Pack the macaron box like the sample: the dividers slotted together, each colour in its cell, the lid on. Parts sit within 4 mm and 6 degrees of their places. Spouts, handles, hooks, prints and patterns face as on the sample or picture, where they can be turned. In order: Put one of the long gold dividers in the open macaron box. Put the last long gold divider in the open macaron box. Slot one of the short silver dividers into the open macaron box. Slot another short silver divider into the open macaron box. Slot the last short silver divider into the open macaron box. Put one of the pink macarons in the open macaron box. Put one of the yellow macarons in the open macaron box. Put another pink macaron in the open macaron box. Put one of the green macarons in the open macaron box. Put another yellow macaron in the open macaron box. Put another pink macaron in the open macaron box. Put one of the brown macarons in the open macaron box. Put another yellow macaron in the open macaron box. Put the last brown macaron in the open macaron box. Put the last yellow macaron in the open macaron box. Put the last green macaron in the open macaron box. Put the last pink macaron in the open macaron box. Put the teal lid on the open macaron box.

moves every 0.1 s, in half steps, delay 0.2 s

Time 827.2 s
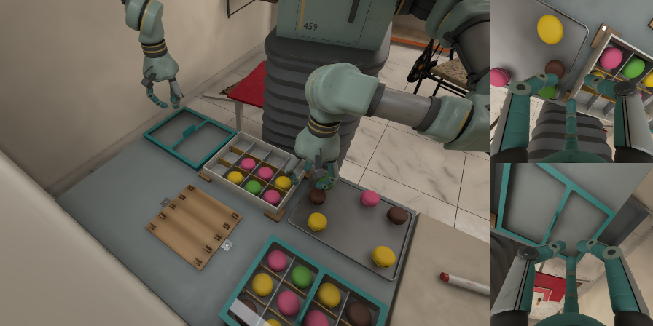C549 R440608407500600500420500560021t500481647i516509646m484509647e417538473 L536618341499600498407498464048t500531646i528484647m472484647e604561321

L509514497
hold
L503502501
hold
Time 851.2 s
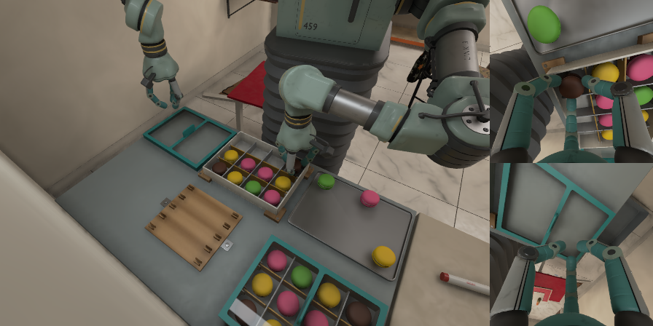C549 R440608407500600500420500560021t500481647i516509646m484509647e417538472 L529626360508600501466504406037t500527646i523487647m477487647e586569326

Lt500503500i502499500m497499500
Lt500503500i502499500
Li502499500m498499500
Lt500500499m498499500
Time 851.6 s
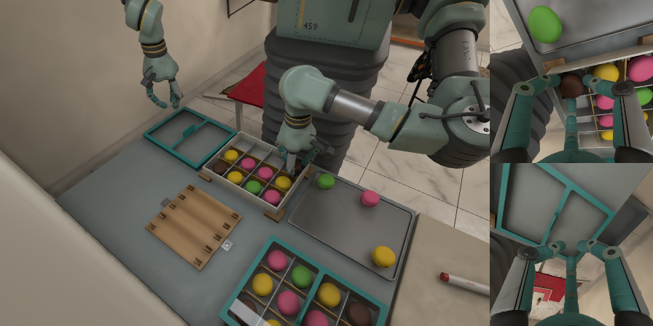C549 R440608407500600500420500560021t500481647i516509646m484509647e417538472 L529626360508600502467504406041t500529647i525486647m475486647e587569326

Lt500499500
Lm498498501
Lm499499500
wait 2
L503486501
L504472499
L514454486
L526448467t500502500i502499500m499500500
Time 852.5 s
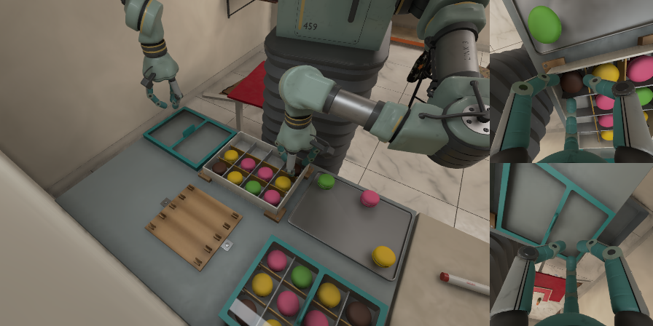C549 R440608407500600500420500560021t500481647i516509646m484509647e417538472 L529626360508600502467504406044t500529647i526485647m473484647e587569326

L547458438499500503500
L563476410500500504500t500502500
L574492396500500504500i501500499
L576496388500500504500
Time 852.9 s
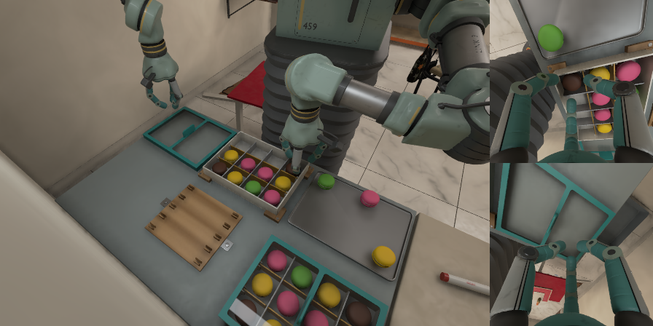C549 R440608407500600500420500560021t500481647i516509646m484509647e417538472 L533618353507600501467504406047t500531647i527484647m472484647e596562322

L576498388500500504500
L576498388498500505500
L577498390
L578496390497502503500
